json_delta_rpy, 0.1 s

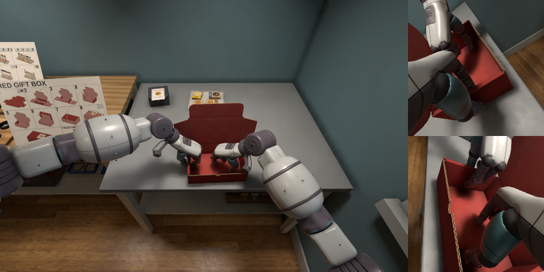R 570 -88 23, 1 0 -100, 54 84 0, 40, tips 22 16 153, 21 100 154, 9 55 93. L 575 62 37, 2 7 -100, -5 100 7, 0, tips 22 -42 153, 25 -69 152, 9 -56 72. Base. Head 0 48. Camera 100 0 748, 67 0 -74, 0 -100 0

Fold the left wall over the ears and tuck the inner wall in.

{"right": {"grip": 0.33, "index": {"index_x": -0.3, "index_y": -1.1, "index_z": -0.1}}, "left": {"position": {"x": 0.2, "y": -0.2, "z": 4.2}, "rotation": {"roll": -0.6, "pitch": 0.2, "yaw": -0.2}, "grip": 0.01, "middle": {"middle_x": 0.1, "middle_y": 0.6, "middle_z": -1.1}}}
